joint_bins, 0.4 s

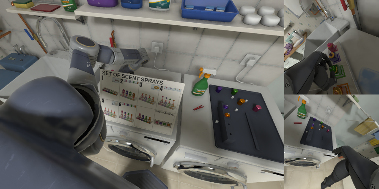R joints 96 49 -58 132 62 -101 11, 344 -342 255, 0 0 -100, 100 0 0, 96, tips 15 -12 123, 21 106 124, 4 106 125, -13 107 122, -28 104 102. L joints 50 84 -117 58 68 -84 128, 497 510 79, 0 0 -100, 37 -93 0, 7, tips 18 -31 107, 19 -61 108, 7 -45 69, -10 -41 62, -22 -41 55. Torso joints 672. Base. Head 39 52. Camera 91 47 677, 48 39 -79, 63 -78 0

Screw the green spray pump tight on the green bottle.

128 128 128 128 128 128 128 255 128 128 128 128 128 128 128 128 128 128 128 128 128 128 128 128 128 128 128 128 128 128 36 128 136 130 127 119 130 128 128 128 128 128 128 128 128 128 128 128 128 128 128 128
